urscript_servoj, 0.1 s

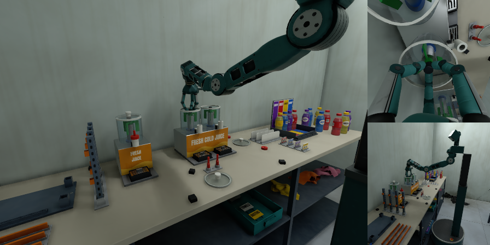R joints -6 59 56 -28 -88 -134, 692 23 278, 2 4 -100, -71 70 2, 16, tips 0 -16 151, 13 8 152, -14 8 152. Torso joints 716. Base. Camera -184 528 452, 86 -45 -24, -47 -88 -4
servoj([-0.1109, 1.0382, 0.9846, -0.4856, -1.5314, -2.3426])
rq_move(228)
set_thumb([0.000, -0.016, 0.151])
set_index([0.013, 0.008, 0.152])
set_middle([-0.014, 0.008, 0.152])
set_torso([0.716])
set_base([0.000, 0.000, 0.0000])

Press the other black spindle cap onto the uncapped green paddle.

servoj([-0.1108, 1.0385, 0.9754, -0.4852, -1.5265, -2.3395])
rq_move(219)
set_thumb([0.000, 0.010, 0.134])
set_index([-0.022, -0.011, 0.122])
set_middle([0.020, -0.013, 0.123])
set_base([0.000, 0.000, 0.0001])
